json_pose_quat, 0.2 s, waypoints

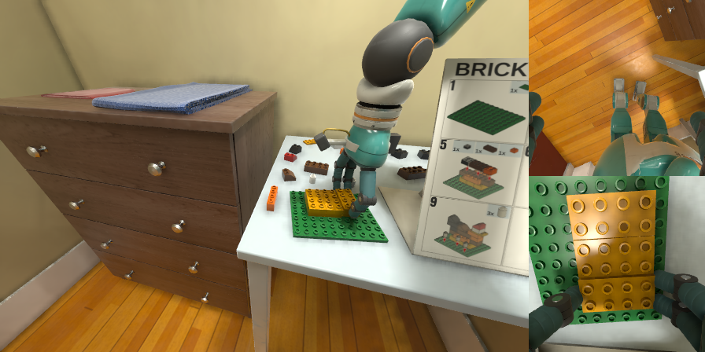R 241 -379 32, 0 -2 -100, 64 -77 2, 57, tips 0 -37 145, 12 37 147, -12 37 146. L 348 132 390, 0 0 -100, 0 -100 0, 126, tips 0 75 145, 12 -74 147, -12 -74 147. Base. Head -46 32. Camera 170 -64 257, 59 -61 -53, -72 -70 0
{"right": {"position": [0.241, -0.379, 0.032], "rotation": [0.010, 0.940, 0.340, -0.001], "gripper": 0.057, "thumb": [0.000, -0.037, 0.145], "index": [0.012, 0.037, 0.147], "middle": [-0.012, 0.037, 0.146]}, "left": {"position": [0.348, 0.132, 0.390], "rotation": [0.001, -1.000, 0.000, 0.000], "gripper": 0.126, "thumb": [0.000, 0.075, 0.145], "index": [0.012, -0.074, 0.147], "middle": [-0.012, -0.074, 0.147]}, "base": [0.000, 0.000, 0.000], "head": [-0.799, 0.561]}

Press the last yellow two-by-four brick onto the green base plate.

{"right": {"position": [0.241, -0.379, 0.030], "rotation": [0.010, 0.940, 0.340, 0.000], "gripper": 0.042, "thumb": [0.000, -0.005, 0.135], "index": [0.012, 0.010, 0.140], "middle": [-0.012, 0.010, 0.139]}, "head": [-0.797, 0.561]}
